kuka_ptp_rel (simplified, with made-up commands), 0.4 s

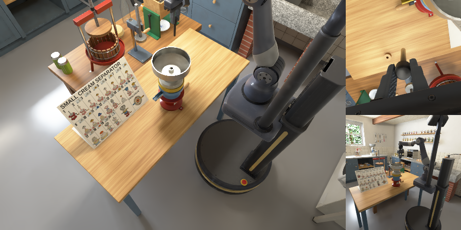R joints -8 32 59 0 88 9, 561 75 416, 1 0 -100, 1 100 0, 24. Torso joints 581. Base. Camera -66 838 1155, 33 -39 -86, -76 -65 1

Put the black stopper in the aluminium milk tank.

PTP_REL {A1 -9.51, A2 -6.86, A3 3.57, A4 -0.06, A5 3.23, A6 9.53}
GRIP(12.6)
